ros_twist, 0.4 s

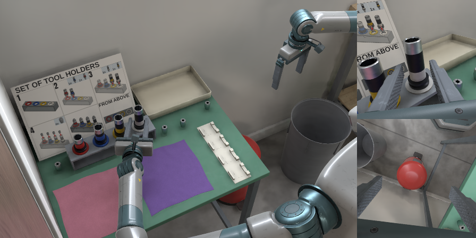R 527 -283 208, 0 0 -100, 0 100 0, 128. L 771 251 121, 73 -65 -22, -66 -75 0, 50. Base. Camera -102 800 1366, 49 -42 -77, -64 -77 1

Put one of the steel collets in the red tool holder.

right_twist: {linear: {x: -0.001, y: 0.001, z: 0.001}, angular: {x: 0.00, y: 0.00, z: 0.00}}
right_gripper: {position: 0.128}
left_twist: {linear: {x: -0.011, y: 0.068, z: 0.150}, angular: {x: 0.31, y: -0.02, z: -0.19}}
left_gripper: {position: 0.042}
cmd_vel: {linear: {x: 0.000, y: 0.000}, angular: {z: 0.000}}
